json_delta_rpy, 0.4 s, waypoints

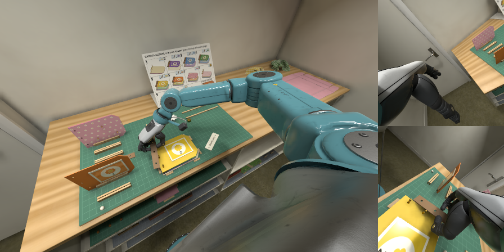R 470 -117 58, -2 1 -100, 19 98 0, 9, tips 19 30 107, 18 65 108, 6 44 63. L 361 417 363, 0 0 -100, -100 0 0, 96, tips 15 12 123, 21 -106 124, 4 -106 125. Base. Head -37 47. Camera 140 -47 522, 54 -41 -73, -60 -80 0

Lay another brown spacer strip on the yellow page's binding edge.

{"right": {"position": {"x": -17.8, "y": -2.8, "z": -5.5}, "rotation": {"roll": -0.1, "pitch": 1.0, "yaw": 2.1}, "grip": 0.00, "thumb": {"thumb_x": -0.4, "thumb_y": 8.8, "thumb_z": -3.6}, "index": {"index_x": 1.9, "index_y": -10.4, "index_z": -4.7}, "middle": {"middle_x": 0.0, "middle_y": 0.2, "middle_z": -0.1}}, "left": {"position": {"x": -0.1, "y": -0.4, "z": -0.2}, "rotation": {"roll": 0.1, "pitch": 0.0, "yaw": 0.0}}, "base": {"forward": 0.1, "left": 0.1, "turn_left": 0.0}}
